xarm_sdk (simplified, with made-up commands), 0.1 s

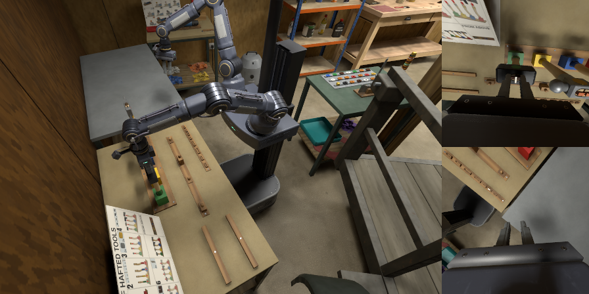R 374 -426 1087, 12 12 -99, 71 -71 0, 21. L 658 171 999, 0 1 -100, 0 -100 -1, 19. Base. Camera 622 800 1746, -30 -60 -74, -89 45 -1
right.set_servo_cartesian([374.0, -426.1, 1087.3, 180.0, -9.9, 45.0])
right.set_gripper_position(163)
left.set_servo_cartesian([658.1, 171.2, 999.1, -179.6, -0.1, -0.1])
left.set_gripper_position(145)
base.move(0.0, 0.0, 0.0)

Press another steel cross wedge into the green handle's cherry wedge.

right.set_servo_cartesian([374.3, -425.9, 1087.3, 180.0, -9.9, 45.0])
left.set_servo_cartesian([658.1, 171.1, 998.3, -179.6, 0.2, -0.1])
left.set_gripper_position(163)
base.move(-0.1, 0.0, 0.0)
